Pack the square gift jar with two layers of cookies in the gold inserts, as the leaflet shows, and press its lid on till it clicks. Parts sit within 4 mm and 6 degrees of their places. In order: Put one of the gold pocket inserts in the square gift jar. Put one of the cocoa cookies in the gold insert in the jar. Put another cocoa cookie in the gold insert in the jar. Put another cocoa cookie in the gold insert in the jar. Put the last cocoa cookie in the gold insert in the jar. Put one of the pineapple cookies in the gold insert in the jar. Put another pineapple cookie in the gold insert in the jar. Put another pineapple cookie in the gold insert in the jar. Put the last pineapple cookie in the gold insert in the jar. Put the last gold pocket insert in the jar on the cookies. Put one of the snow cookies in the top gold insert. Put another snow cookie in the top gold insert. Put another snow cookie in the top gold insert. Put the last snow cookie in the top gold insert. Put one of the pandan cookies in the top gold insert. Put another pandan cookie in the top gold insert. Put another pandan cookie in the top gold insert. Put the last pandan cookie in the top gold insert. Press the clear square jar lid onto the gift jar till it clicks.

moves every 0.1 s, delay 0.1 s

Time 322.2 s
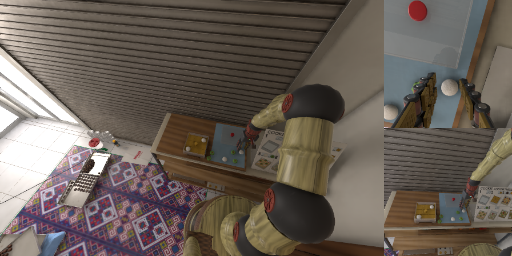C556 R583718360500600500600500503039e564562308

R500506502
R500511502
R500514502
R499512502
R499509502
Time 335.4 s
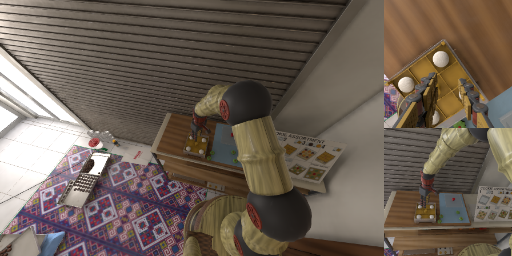C556 R510704374495600505571500571035e529557306

R556502484498483498500
R556501484498483498500
R555501483499483498500
R556503482499483497500
R555504483499484497500
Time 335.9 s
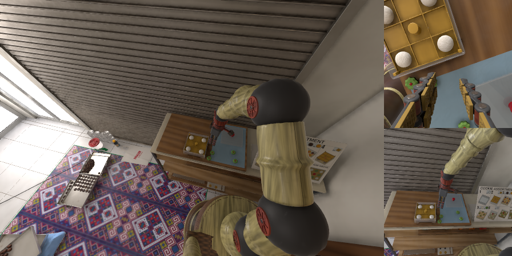C556 R536704365496600502550500587039e540554302

R552507485499484497500
R549511486499486497500
R544519487499490498500
R537525489499494498500
R525528493
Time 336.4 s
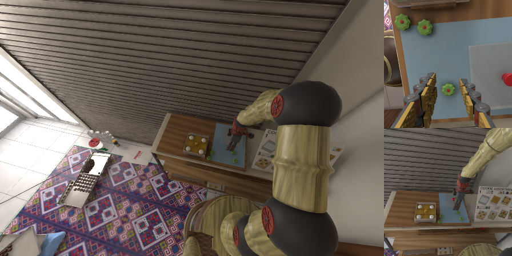C556 R564710357498600500526500597039e554556302

R513526498
R504517500
R500507501
hold
hold
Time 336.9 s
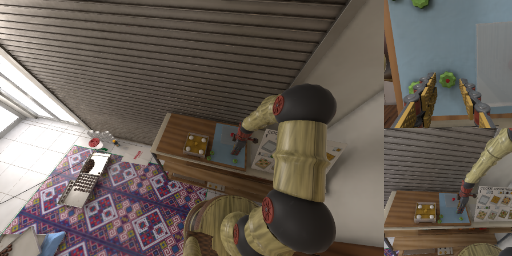C556 R569718355500600500524500597039e556560305

R499506502
R499512502
R499515501
R499512501
R499508501
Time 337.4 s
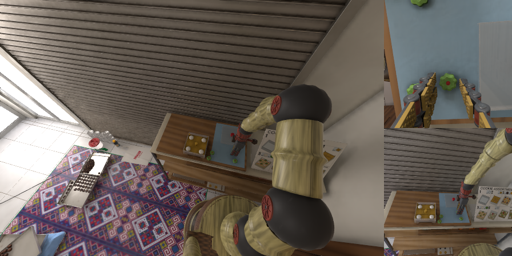C556 R570722355500600500524500597039e557563308

R498505501
hold
hold
hold
R500501502500500500490
hold
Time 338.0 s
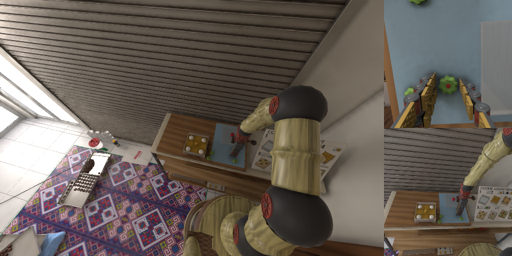C556 R569724355500600500524500597039e557564309

R499501501
hold
hold
hold
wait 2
R499490501
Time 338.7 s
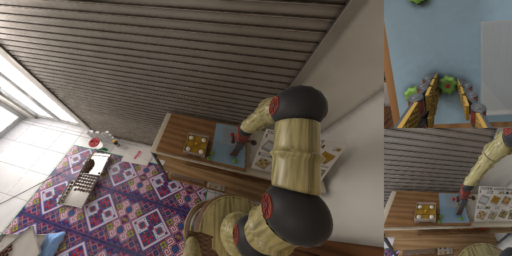C556 R569724355500600500524500597031e557564309

R497478502
R489464504
R477460505
R462465509
R451476511
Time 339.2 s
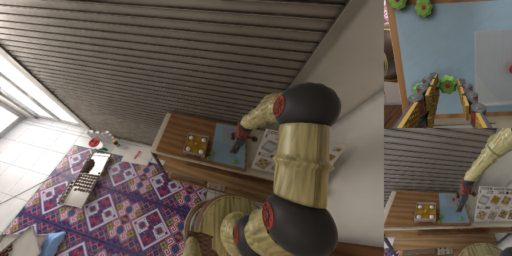C556 R564709356500600501525499597031e551554300

R445488512
R443495514
R442500513
R442501513
R442502512
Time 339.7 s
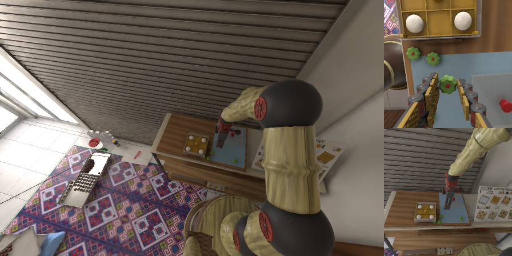C556 R536704362501600500524500597031e537553301

R441501513
R441502513
R442502513
R444504512
R448505512
